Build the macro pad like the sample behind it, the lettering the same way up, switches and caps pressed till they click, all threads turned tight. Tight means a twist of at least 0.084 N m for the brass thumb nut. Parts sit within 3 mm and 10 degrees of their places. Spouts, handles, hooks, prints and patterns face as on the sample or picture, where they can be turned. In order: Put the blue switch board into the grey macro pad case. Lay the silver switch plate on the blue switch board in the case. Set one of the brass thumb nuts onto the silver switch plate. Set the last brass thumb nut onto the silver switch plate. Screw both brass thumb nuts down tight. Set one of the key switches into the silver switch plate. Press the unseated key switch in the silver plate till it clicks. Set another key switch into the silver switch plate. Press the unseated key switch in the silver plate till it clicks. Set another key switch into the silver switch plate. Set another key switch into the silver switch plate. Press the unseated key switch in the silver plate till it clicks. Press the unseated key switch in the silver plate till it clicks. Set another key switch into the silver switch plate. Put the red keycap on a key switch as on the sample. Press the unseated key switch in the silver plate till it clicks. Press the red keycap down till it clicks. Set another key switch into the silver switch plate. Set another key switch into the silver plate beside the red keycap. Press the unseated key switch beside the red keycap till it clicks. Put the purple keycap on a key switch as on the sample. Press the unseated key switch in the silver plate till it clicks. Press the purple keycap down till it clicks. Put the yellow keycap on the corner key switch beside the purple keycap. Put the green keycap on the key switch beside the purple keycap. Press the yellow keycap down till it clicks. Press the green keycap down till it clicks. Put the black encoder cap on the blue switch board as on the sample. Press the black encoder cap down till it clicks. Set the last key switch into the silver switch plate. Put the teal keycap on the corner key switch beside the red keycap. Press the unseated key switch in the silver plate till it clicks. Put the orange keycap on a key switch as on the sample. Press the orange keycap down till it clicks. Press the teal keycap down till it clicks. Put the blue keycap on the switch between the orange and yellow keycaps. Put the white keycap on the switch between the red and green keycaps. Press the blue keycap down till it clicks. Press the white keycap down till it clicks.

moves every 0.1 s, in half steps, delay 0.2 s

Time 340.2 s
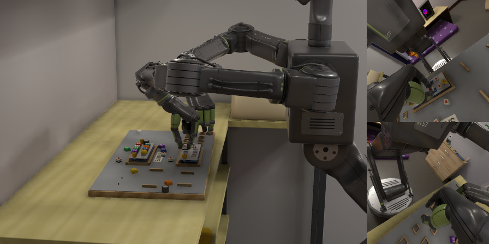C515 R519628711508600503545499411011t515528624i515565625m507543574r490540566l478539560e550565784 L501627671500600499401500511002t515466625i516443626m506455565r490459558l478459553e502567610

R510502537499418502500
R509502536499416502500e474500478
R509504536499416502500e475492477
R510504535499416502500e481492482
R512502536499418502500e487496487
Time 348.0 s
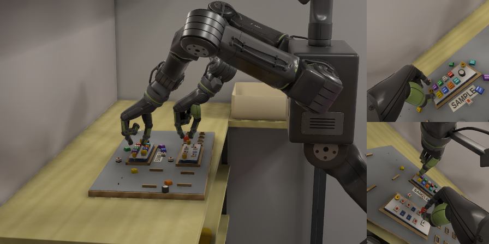C515 R502624683500600500400500507002t516535625i516559626m507545565r490543557l478541552e529544752 L465622665500600503599500487013t515473625i515433626m506456574r490460566l479461560e511538595

R503512503 L474500499496414499500e471562557
L475504495498418499500e472574552
R501500498 L478508492498426499500
L484506494498438499500
L490506497498456499500
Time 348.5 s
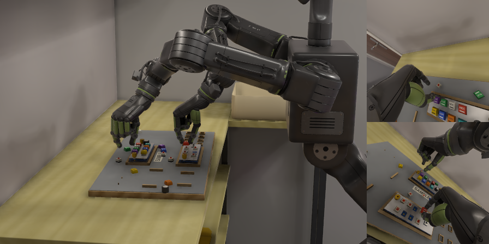C515 R502628683500600501400500510002t516535625i516559626m507545565r490543557l478541552e527546750 L458623665499600501579500561013t515473625i515433626m506456574r490460566l479461560e505551610

L494508498497474500500
Rt500509497 L497512497
L500512500500498500500
L501508498
hold
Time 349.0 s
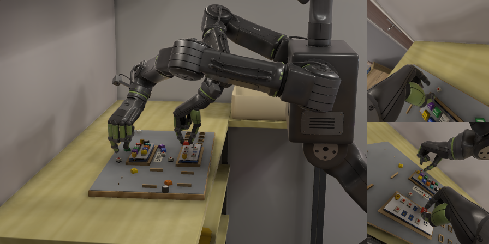C515 R502628683500600500400500509002t516535624i516559626m507545565r490543557l478541552e527546750 L455626664500600499558501582013t515473625i515433626m506456574r490460566l479461560e504557620

L501500498
hold
hold
R503500497501500498500
R504504498
R504506498503500500500
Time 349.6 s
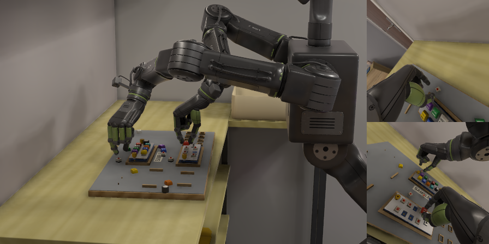C515 R502628683500600501400500509002t515535624i516559626m507545565r490543557l478541552e527546750 L455627664500600499558501582013t515473625i515433626m506456574r490460566l479461560e503558620

R503506500
R500504500
R500502500t500507498i501493498
R503502500t500502499i500498499
Rt500499500i500501500
